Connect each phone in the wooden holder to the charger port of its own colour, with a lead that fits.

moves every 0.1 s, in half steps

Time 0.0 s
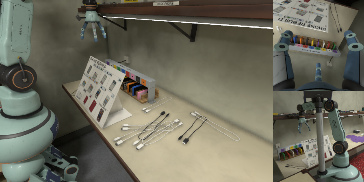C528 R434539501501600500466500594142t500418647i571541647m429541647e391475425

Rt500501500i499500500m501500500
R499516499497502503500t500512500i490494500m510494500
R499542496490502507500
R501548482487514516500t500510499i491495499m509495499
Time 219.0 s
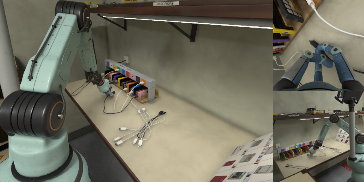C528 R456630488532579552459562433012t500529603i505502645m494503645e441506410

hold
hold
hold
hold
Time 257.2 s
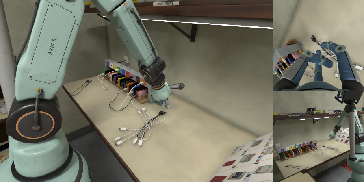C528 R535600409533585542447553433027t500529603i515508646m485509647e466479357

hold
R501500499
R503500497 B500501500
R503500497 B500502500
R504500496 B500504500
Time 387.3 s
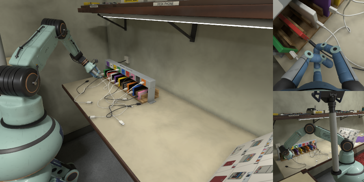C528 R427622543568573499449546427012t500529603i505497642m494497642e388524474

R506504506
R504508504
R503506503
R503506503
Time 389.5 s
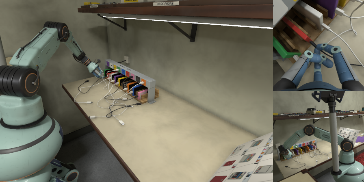C528 R430623546568573499449546427010t500529603i505499642m494499642e390528476

R514500511
R514500511
R511500506
R506502500
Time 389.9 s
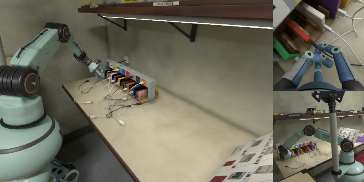C528 R432623547568573499449546427010t500529603i505501643m494501643e391529476

R501502499
R500502497
hold
R500500500
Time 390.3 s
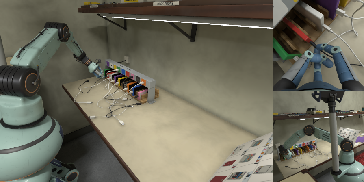C528 R431623546568573499449546427011t500529603i505498642m494498642e391528476

hold
hold
Ri503506503m499506503
Ri509510504m492509504
Ri509510504m492509504
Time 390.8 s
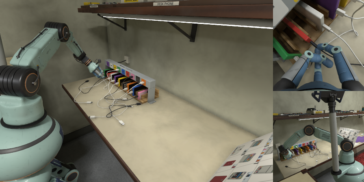C528 R431623546568573499449546427011t500529603i506500643m494501644e391528476

Rm487513503
Ri504503501m494506502
Rm498501501
Rm502497500
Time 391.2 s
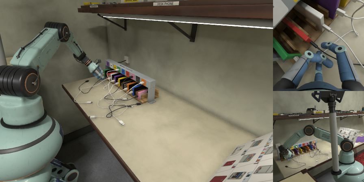C528 R431623546568573499449546427028t500529603i515509646m483511647e391528476

hold
hold
hold
R493486504
R485470507
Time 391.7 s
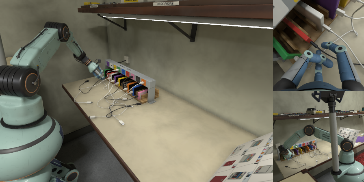C528 R431622547568573499449546427026t500529603i515509646m485509647e390528476

R477460506
R475458500
R466452483
R459448465
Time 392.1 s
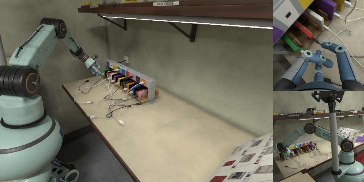C528 R426615547568573499449547427026t500529603i515509646m485509647e387521473

R450442445
R445442436
R454452444
R468466458
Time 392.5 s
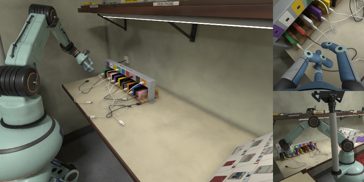C528 R414601534569573500450547427026t500529603i515509646m485509647e383506464

R484484479
hold
hold
R500500500
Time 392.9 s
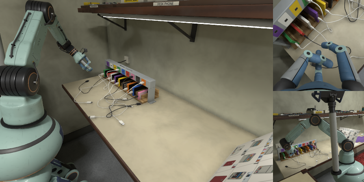C528 R412599532568573499449547427026t500529603i515509646m485509647e382504462

hold
B500495500
B499487500
B498479500
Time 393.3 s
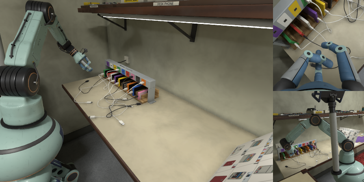C528 R413599531569573499449547427026t500529603i515509646m485509647e384504460

B498474499
B498471499
B498472500
B499475500
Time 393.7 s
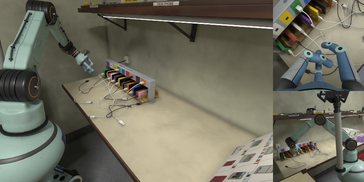C528 R420599521568573499449547428026t500529603i515509646m485509647e390504450

B499482500
B499491500
R497502503
hold
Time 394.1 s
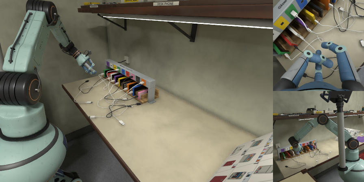C528 R424599515568573499449547428026t500529603i515509646m485509647e393504446

hold
hold
hold
hold
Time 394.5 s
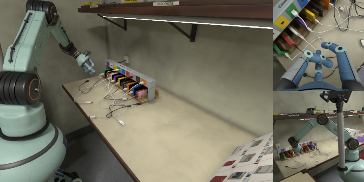C528 R423599516568573499449547428026t500529603i515509646m485509647e393504446

R499500496503502500500
R497500475516510501500
R491500449528518502500
R485502418533520504500
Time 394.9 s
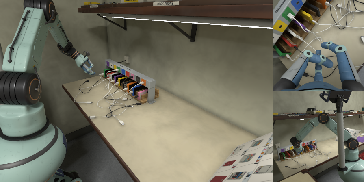C528 R422599510568573503444554437026t500529603i515509646m485509647e393499442

R480504397531520505500
R479508384528522508500
R479512379526522511500
R479520379523520514500
